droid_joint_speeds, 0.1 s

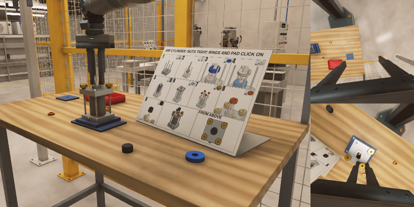R joints 81 44 -92 119 -100 86 -127, 516 -197 987, 0 0 -100, -37 93 0, 24. L joints 105 56 -75 98 -77 115 -134, 563 383 1297, 0 0 -100, 0 100 0, 128. Torso joints 814. Base. Camera -100 -953 1140, 76 60 -24, 62 -79 -1

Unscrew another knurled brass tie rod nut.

[-0.01, 0.00, 0.02, 0.00, 0.00, 0.01, -0.08, 0.70, 0.00, 0.00, 0.00, 0.00, 0.00, 0.00, 0.00, 0.00, 0.000, 0.000, 0.000, 0.00]
